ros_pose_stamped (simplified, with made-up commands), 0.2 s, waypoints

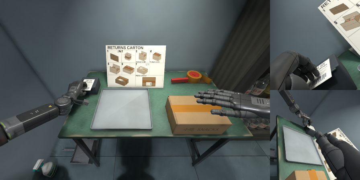R 344 -272 1011, 16 30 -94, 44 83 34, 29, tips 55 104 75, 27 143 97, 4 154 102, -18 145 98, -40 123 85. L 640 368 837, 64 3 -77, -77 -3 -64, 29, tips 15 -25 124, 21 -69 125, 4 -69 126, -12 -70 121, -28 -72 109. Base. Head 3 41. Camera 104 5 1365, 72 4 -69, 6 -100 0
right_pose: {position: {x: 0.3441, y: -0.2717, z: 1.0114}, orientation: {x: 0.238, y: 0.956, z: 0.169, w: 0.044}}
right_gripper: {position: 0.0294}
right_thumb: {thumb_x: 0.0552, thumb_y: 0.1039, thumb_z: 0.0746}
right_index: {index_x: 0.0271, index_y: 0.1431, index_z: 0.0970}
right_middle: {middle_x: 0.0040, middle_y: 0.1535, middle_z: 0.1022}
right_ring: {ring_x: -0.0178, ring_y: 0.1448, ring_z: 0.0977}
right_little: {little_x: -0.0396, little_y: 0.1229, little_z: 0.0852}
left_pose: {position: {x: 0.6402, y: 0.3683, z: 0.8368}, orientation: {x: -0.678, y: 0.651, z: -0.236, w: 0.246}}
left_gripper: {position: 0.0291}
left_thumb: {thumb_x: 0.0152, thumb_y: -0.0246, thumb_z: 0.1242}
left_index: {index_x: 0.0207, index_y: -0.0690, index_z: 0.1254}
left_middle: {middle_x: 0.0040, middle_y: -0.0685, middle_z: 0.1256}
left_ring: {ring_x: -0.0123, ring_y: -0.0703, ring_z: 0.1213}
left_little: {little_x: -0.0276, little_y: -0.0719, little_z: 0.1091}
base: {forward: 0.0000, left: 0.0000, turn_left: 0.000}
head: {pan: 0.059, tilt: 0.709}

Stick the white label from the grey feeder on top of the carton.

right_pose: {position: {x: 0.3443, y: -0.2718, z: 1.0113}, orientation: {x: 0.238, y: 0.955, z: 0.169, w: 0.044}}
right_thumb: {thumb_x: 0.0548, thumb_y: 0.1044, thumb_z: 0.0745}
right_index: {index_x: 0.0271, index_y: 0.1423, index_z: 0.0975}
right_middle: {middle_x: 0.0041, middle_y: 0.1527, middle_z: 0.1028}
right_ring: {ring_x: -0.0176, ring_y: 0.1440, ring_z: 0.0982}
right_little: {little_x: -0.0395, little_y: 0.1227, little_z: 0.0847}
left_gripper: {position: 0.0215}
left_thumb: {thumb_x: 0.0152, thumb_y: -0.0287, thumb_z: 0.1242}
left_index: {index_x: 0.0207, index_y: -0.0641, index_z: 0.1254}
left_middle: {middle_x: 0.0040, middle_y: -0.0627, middle_z: 0.1256}
left_ring: {ring_x: -0.0123, ring_y: -0.0664, ring_z: 0.1213}
left_little: {little_x: -0.0276, little_y: -0.0670, little_z: 0.1090}
